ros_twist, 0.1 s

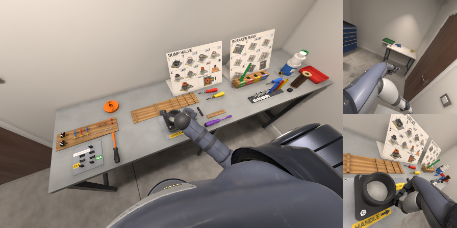R 433 -241 960, 4 -4 -100, 70 -71 5, 0, tips 16 37 124, 16 56 126, 6 45 63, -10 43 56, -22 42 51. L 398 404 1463, 74 40 -54, 48 -88 0, 96, tips 15 12 123, 21 -106 124, 4 -106 125, -13 -107 122, -28 -104 102. Base. Head -22 57. Camera 115 -26 1615, 50 -21 -84, -38 -92 0

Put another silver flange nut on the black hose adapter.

right_twist: {linear: {x: 0.005, y: -0.003, z: -0.003}, angular: {x: 0.00, y: 0.00, z: 0.00}}
right_gripper: {position: 0.000}
right_thumb: {thumb_x: 0.000, thumb_y: 0.000, thumb_z: 0.000}
right_index: {index_x: 0.000, index_y: 0.000, index_z: 0.000}
right_middle: {middle_x: 0.000, middle_y: 0.000, middle_z: 0.000}
right_ring: {ring_x: 0.000, ring_y: 0.000, ring_z: 0.000}
right_little: {little_x: 0.000, little_y: 0.000, little_z: 0.000}
left_twist: {linear: {x: 0.000, y: 0.000, z: 0.000}, angular: {x: 0.00, y: 0.00, z: 0.00}}
left_gripper: {position: 0.096}
left_thumb: {thumb_x: 0.000, thumb_y: 0.000, thumb_z: 0.000}
left_index: {index_x: 0.000, index_y: 0.000, index_z: 0.000}
left_middle: {middle_x: 0.000, middle_y: 0.000, middle_z: 0.000}
left_ring: {ring_x: 0.000, ring_y: 0.000, ring_z: 0.000}
left_little: {little_x: 0.000, little_y: 0.000, little_z: 0.000}
cmd_vel: {linear: {x: 0.000, y: 0.000}, angular: {z: 0.00}}
head: {pan: 0.00, tilt: 0.00}
